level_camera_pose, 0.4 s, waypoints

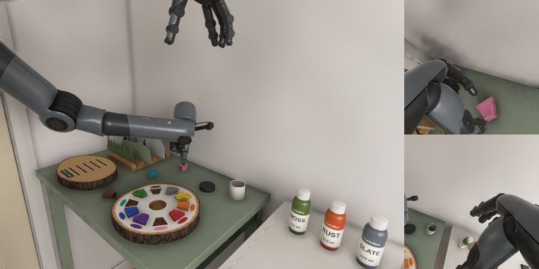R -14 -14 565, 0 100 0, 83 0 55, 96, tips 17 -13 122, 29 106 123, 6 107 125, -18 107 121. L -65 403 892, -1 100 0, 30 0 -95, 24, tips 17 -18 124, 26 -74 125, 6 -44 75, -13 -40 66. Camera 453, 1 33 95, 100 -3 0
R497497391500600500583500555096t500500500i500500500m500500500r500500500 L484601473499600500530500405024t500500500i500500500m500500500r500500500

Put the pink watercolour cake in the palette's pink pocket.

L484605473499600500544500410024t500500499i500499500m500500499r500500501
